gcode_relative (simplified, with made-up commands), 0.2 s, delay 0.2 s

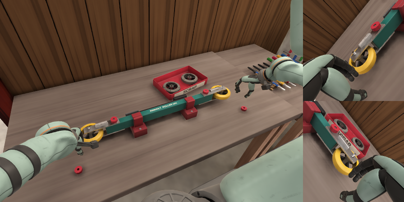R 445 -368 110, 0 0 -100, 99 17 0, 30, tips 12 18 105, 18 61 106, 4 61 105. L 450 360 108, 0 -1 -100, -99 10 0, 30, tips 13 -18 104, 18 -61 106, 4 -60 105. Base. Camera 40 282 636, 67 -31 -67, -41 -91 1

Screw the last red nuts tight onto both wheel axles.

T1 G91 G1 X-4.9 Y-8.5 Z-25.4 A0.0 B0.0 C0.0 S30.2
T2 G91 G1 X-4.6 Y8.7 Z-26.0 A0.5 B0.1 C1.8 S29.7
